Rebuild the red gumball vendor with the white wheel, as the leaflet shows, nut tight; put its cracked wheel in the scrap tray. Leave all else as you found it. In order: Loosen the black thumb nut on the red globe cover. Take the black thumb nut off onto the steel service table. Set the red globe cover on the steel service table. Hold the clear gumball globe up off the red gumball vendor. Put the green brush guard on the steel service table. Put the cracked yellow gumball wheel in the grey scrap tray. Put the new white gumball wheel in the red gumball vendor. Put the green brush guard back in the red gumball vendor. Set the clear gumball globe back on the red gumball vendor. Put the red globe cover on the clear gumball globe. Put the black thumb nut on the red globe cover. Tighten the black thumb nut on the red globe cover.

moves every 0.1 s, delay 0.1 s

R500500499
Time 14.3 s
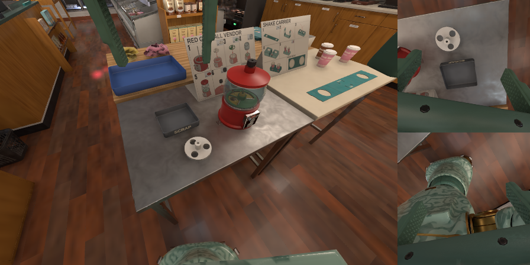C551 R547512272499600500600501508110e610492268 L487522301500600500400500492110e421489279

B501497502
L500499499 B505490507
B509482515
R502500502 B513473522
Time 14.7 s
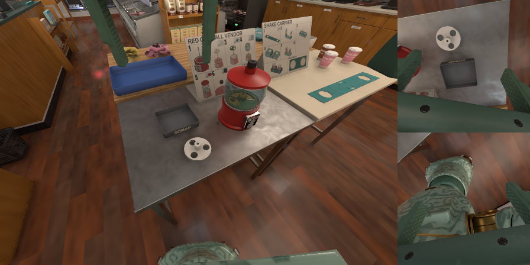C551 R547512272499600500600501508110e610492267 L487522301501600501400501492110e421489279

B517465527
B521459532
B523454536
B524451538
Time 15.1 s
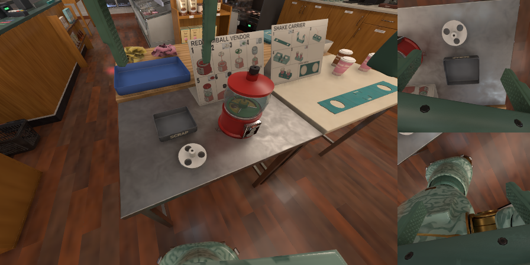C551 R547512272499600500600501508110e608492265 L487522301500600500400500492110e420489279

B526449539
B525451539
B523454536
B521458533
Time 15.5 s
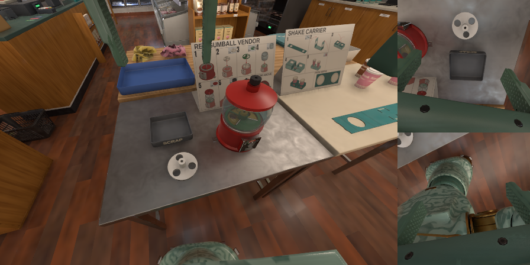C551 R547512272499600499600501508110e608492265 L487522301500600500400500492110e419489278

B518465528
B514472521
B509480514
B505489508
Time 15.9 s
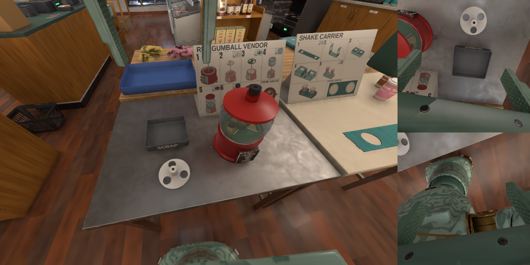C551 R547512272499600499600501508110e609492266 L487522301500600500400500492110e420489278

hold
hold
hold
hold
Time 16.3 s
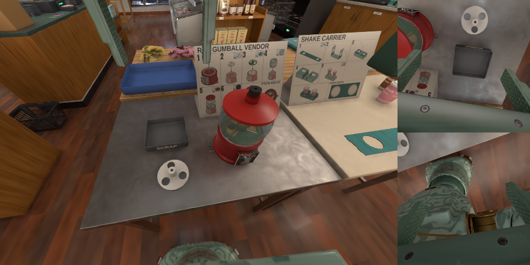C551 R547512272499600500600501508110e610492268 L487522301500600500400501492110e421489279

hold
hold
hold
hold
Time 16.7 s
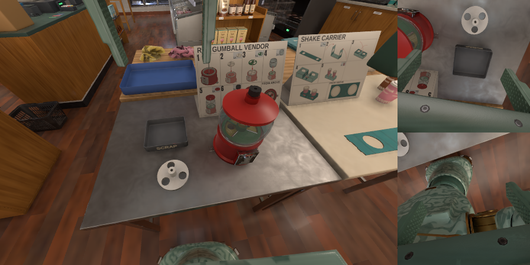C551 R547512272499600500600501508110e610492268 L487522301500600500400500492110e421489279

R500500500 L500500500
Re501498501 Le499498501
Re502497501 Le498496501
R500501499e503496500 L500500499e498495500
Re503496500 Le498496501
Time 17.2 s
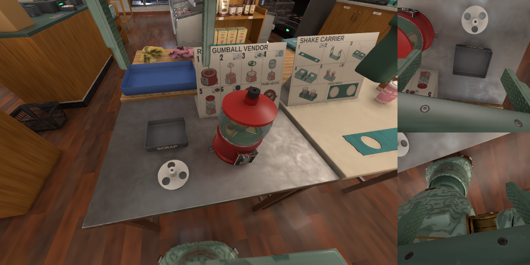C551 R547514274499600500600501508110e610493269 L487524302500600500400501492110e421490280

Re504494499 Le498494500
Re504493499 Le498493500
Re504492499 L500500499e498492500
R500500499e505491498 Le498492500
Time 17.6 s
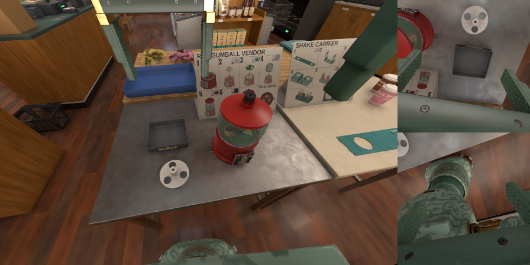C551 R546520277499600500600501508110e611497272 L486530305500600500400500492110e420493283

Re505491498 Le498492500
R500500499e504491498 Le498492500
Re504491498 Le498492500
Re504490497 Le498491499
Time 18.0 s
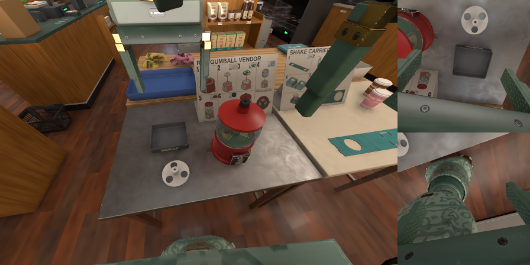C551 R546529281499600500600501508110e613501275 L486539309500600500400500492110e419498287

Re504491497 Le498491499
R500499499e504491498 L500500499e498492499
Re504490498 Le499492500
Re504489497 L500499499e499491499
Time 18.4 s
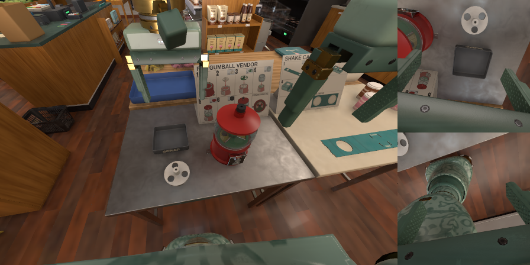C551 R546537284499600500600501508110e614505278 L486548313500600500400500492110e418503290

Re504490497 L500499499e499491499
Re503491498 Le499492499
R500499499e503490498 Le499492499
Re503489497 Le499491499
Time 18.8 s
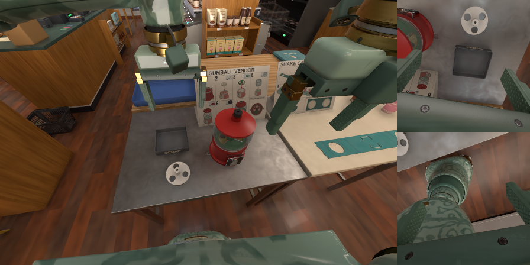C551 R546546287499600500600501508110e615509280 L486556316500600500400500492110e417508293

R500499499500499500500e503490497 L500498499e499491499
R500499499e502492498 Le499493499
Re502494499 Le499495500
hold
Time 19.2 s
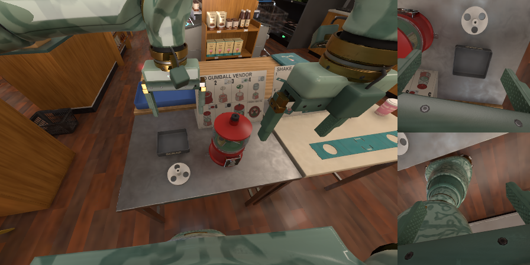C551 R545553290499600499600501508110e616513282 L485564319500600500400500492110e417512295

Re501497499 Le500497500
hold
hold
hold
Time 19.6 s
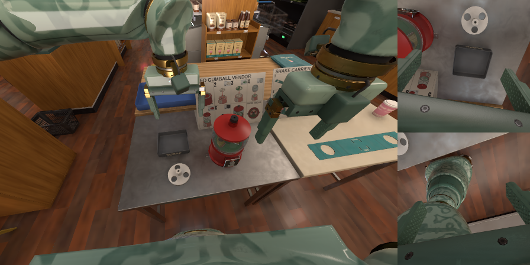C551 R545556291499600499600501508110e616514282 L485566319500600500400500492110e417513296

hold
hold
L502499499500500499500
L505500497498501497500
L510501495497502494500e499501500
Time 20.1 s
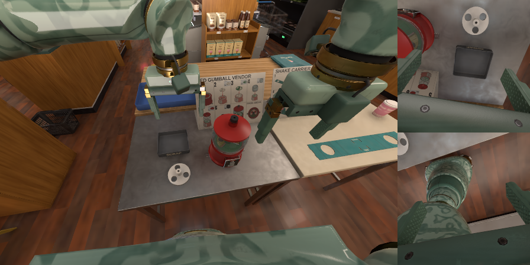C551 R545556291499600500600501508110e616514282 L486566319501600500400501492110e417513296

L515501493496502491500e498502500
L519500491494502488500e497506501
L524499489492502484500e496507501
L529496488491501481500e495508501
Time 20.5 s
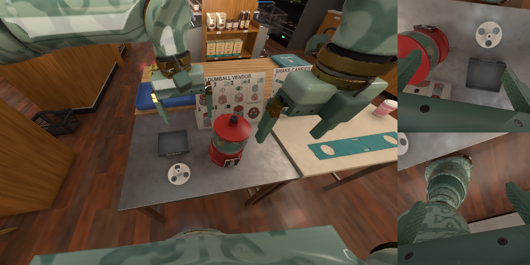C551 R545555291499600500600501508110e616514282 L493567316516598492401516495110e416515297

L534492487489499478500e496507501
L538486488488497476500e496508501
L540480490487495473500e496513502
L540473494486492470500e493514502
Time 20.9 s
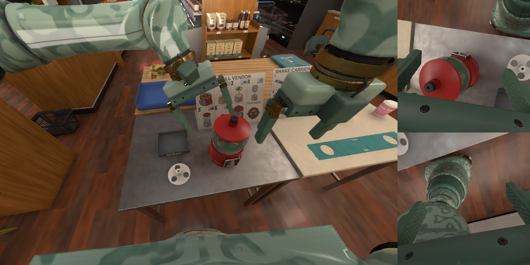C551 R545556291499600500600501508110e616514282 L509563311548585477412546488110e415518297

L539466500485488469500e493513501
L537459509483484469500e494514501
L531456520481481469500e494515501
L524455532480477469500e492516500
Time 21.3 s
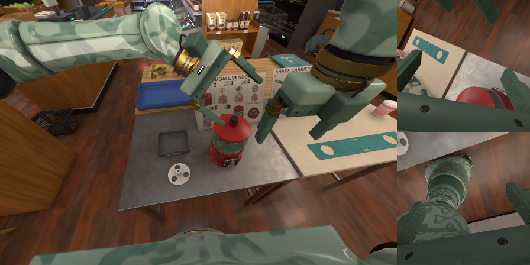C551 R545556291499600500600501508110e616514282 L525547312584549474445573459110e413524298

L514457545479472471500e492518500
L503463555477470474500e494515500
L493474563476468477500e493515499
L483487569475466481500e493517499
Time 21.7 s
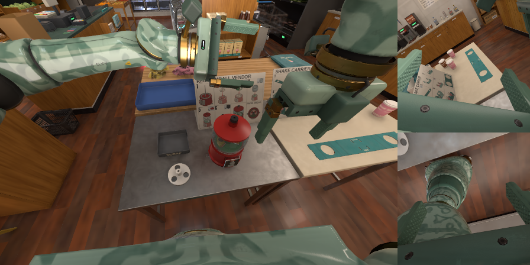C551 R545556291499600500600501508110e616514282 L530530333600506505500565424110e411529298

L473497570476465486500
L465509567477465490500
R500499499 L460519562477466494500e496512499
L457530552477468498500e495511498
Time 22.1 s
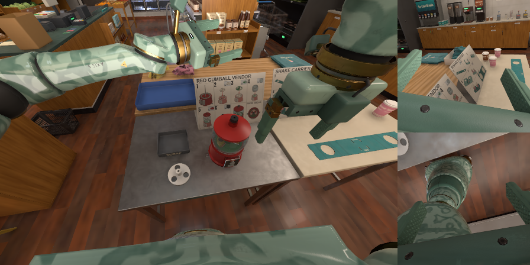C551 R545556291499600500600501508110e616514282 L518531363585498553551531420110e409534298

L456539541476471501500e497509499
L456543530476474503500e497508499
L458545520477477505500e496507498
L462544511478481506500e498506499
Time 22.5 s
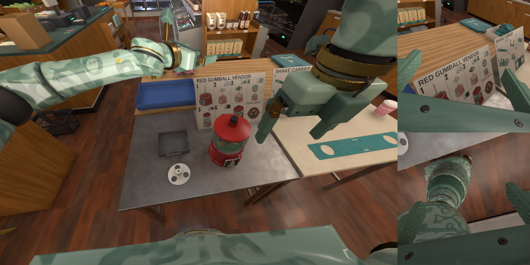C551 R545556291499600500600501508110e616514282 L499548379557524579580507440110e407538297

L466541503480484506500e498505499
L471538498481487507500e498504499
L476531495484490506500e500503500
L480525493486492505500e500502500
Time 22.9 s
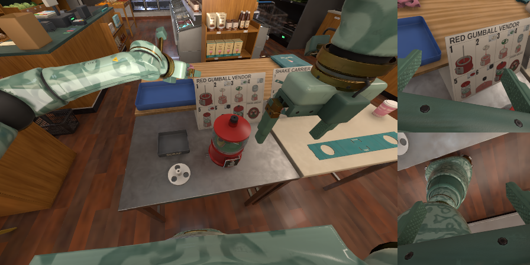C551 R545556291499600500600501508110e616514282 L485565380536551578591500458110e406541297

L485519493489494505500e500501500
L490514494492496504500e500501500
L494508496
L497503498498499501500
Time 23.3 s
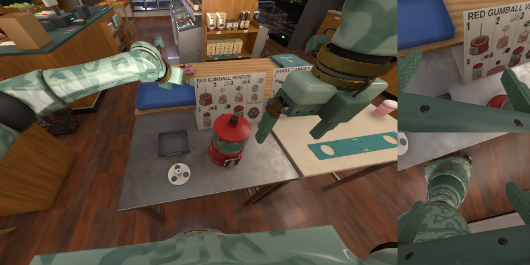C551 R545556291499600500600501508110e616514282 L479573378527563573594500466110e406542296

hold
hold
hold
hold
R498503507500515500460 L500508500501500500460
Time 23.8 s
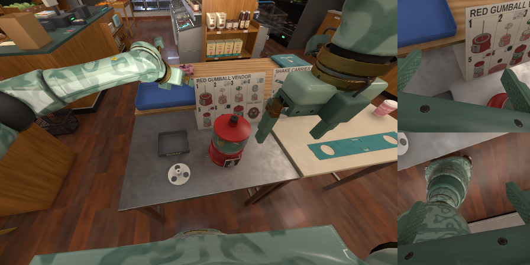C551 R545556291499600500600501508110e616514282 L479574377526564572594500466110e405542296

R496507514500531500460 L500516499501501500460
R495509518500541500460 L500512499500501500465
R495510520500547500472 L500504500500500500500
R496509518501550500500
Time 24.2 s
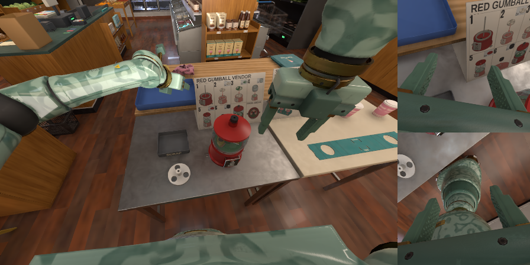C551 R544558296499600499595500469064e614516285 L479578377526564572594500465061e405544296

R496508517501551500500
R496508516501550500500
R496508516501550500500
R496507515501550500500
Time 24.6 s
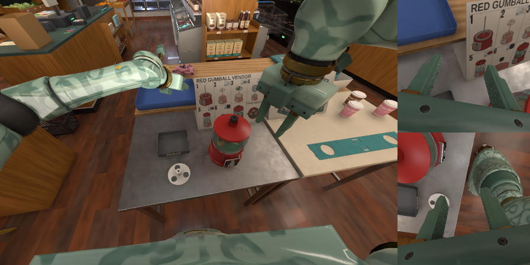C551 R542562304499600500546500411045e612519289 L479578377526564572594500466060e405545296

R496507514500550500500
R497507514500550500500
R497507514501550500500
R496507514501551500500
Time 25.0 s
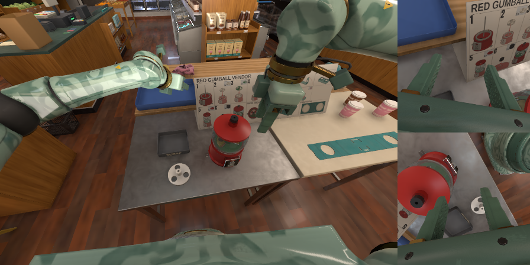C551 R541566311500600499472499404045e609523292 L479578377526564572594500466060e405545296

R496507513501551500500
R497506513500550499500
R497506513500550500500
R496507514501550500500
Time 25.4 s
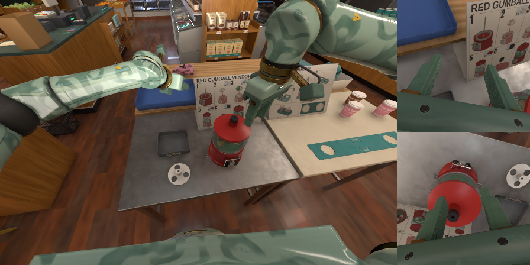C551 R539569317500600499413500451045e606527296 L479578377526564572594500466060e405545296

R496507514501550500500
R496507514501551500500
R496507513500551499500
R497507514500550500500
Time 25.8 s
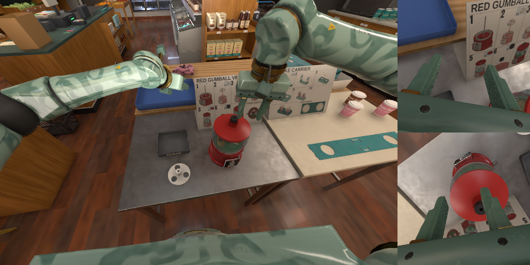C551 R538572324500600500403500525045e603533299 L479578377526564572594500466060e405545296

R496507514501550500500
R496507515501551500500
R496507515501551500500
R496508516501550500500
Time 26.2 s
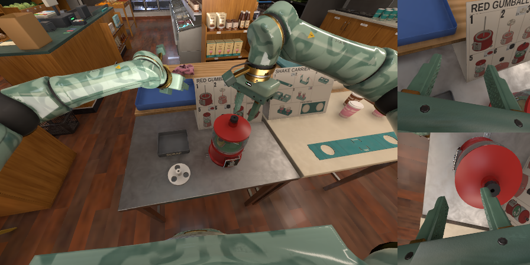C551 R536575330500600499448500586045e600538301 L479578377526564572594500466060e405545296

R495509517500550500500e488509506
R495509519500550500500e488506506
R495509519501548500500e488504506
R496509517501540500500
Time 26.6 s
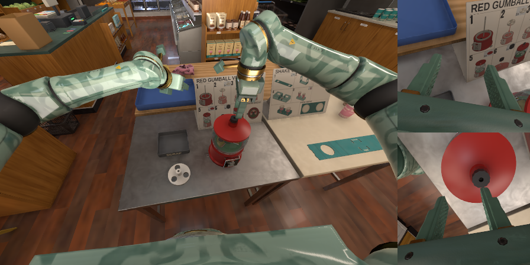C551 R534579338500600499522501597045e595542304 L479578378526564572594500466060e405545296

R497507513501530500500
R498503507501517500500
hold
hold
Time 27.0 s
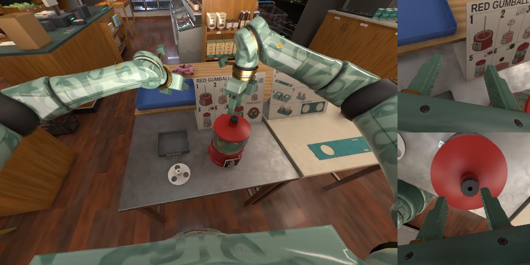C551 R533582344500600500564501577045e591545306 L479578377526564572594500466060e405545296

hold
hold
hold
R501504500500505500500
R502510500500512500500
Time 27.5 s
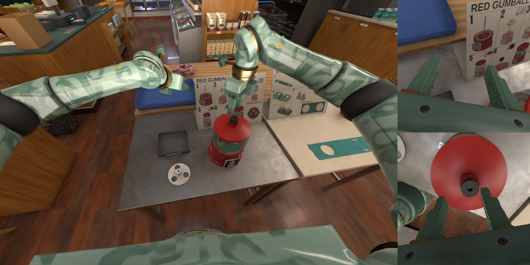C551 R533582344500600500564500577045e591545306 L479578377526564572594500466060e405545296

R503513500500516500500
R503515500500518500500
R503515500500519500500
R503516499500518500500
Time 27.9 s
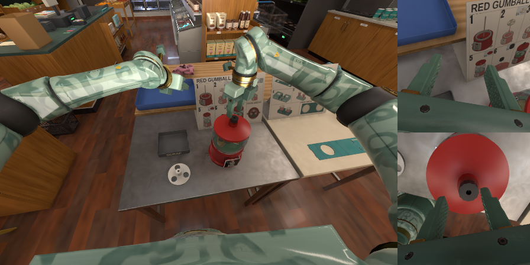C551 R534588344500600500579500561045e592550305 L479578377526564572594500466060e405545296

R503515499500517500500
R503513500501516500500
R503511500501515500500
R503510500500513500500
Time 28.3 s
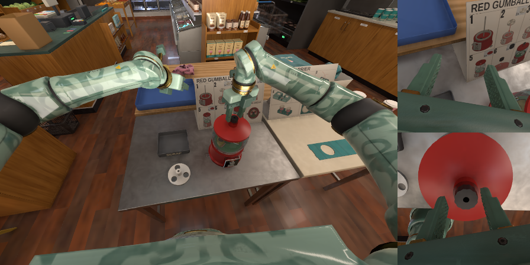C551 R535594345500600500593500538045e592556303 L479578377526564572594500466060e405545296

R501506499500508500500
R500502499
hold
hold
